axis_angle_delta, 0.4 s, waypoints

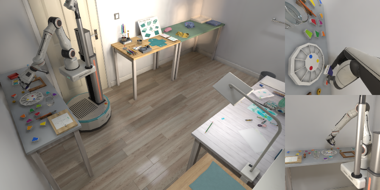R 610 95 127, 30 -49 -82, 87 49 3, 14, tips 21 42 176, 22 90 178, 9 64 89, -14 61 79, -31 60 72. Base. Camera 939 1868 1196, -58 -51 -64, -66 75 0

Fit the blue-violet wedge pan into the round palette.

position: -3.7 8.1 -3.4; rotation: 0.04 0.04 1.00 16.9; gripper: 0.0; thumb: 0.1 1.1 -0.3; index: 0.1 -1.1 -0.3; middle: 0.0 0.0 0.0; ring: -0.1 0.0 0.0; little: 0.1 0.0 0.0
